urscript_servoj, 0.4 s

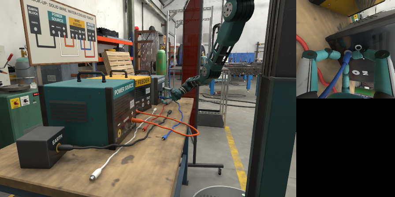R joints 60 26 49 51 -83 -34, 505 -340 44, 95 -11 -31, 11 -78 62, 31, tips 0 -24 136, 22 13 136, -20 12 136. Torso joints 714. Base. Camera 233 1003 344, 26 -94 -22, -96 -27 -1
servoj([1.0458, 0.4583, 0.8602, 0.8958, -1.4429, -0.5872])
rq_move(201)
set_thumb([0.000, -0.024, 0.136])
set_index([0.022, 0.013, 0.136])
set_middle([-0.020, 0.012, 0.136])
set_torso([0.714])
set_base([0.000, 0.000, 0.0000])

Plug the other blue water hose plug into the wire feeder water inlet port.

servoj([1.0706, 0.3919, 1.0374, 0.8851, -1.5313, -0.5164])
rq_move(202)
set_index([0.021, 0.012, 0.136])
set_middle([-0.021, 0.012, 0.136])
set_base([0.000, 0.000, -0.0001])
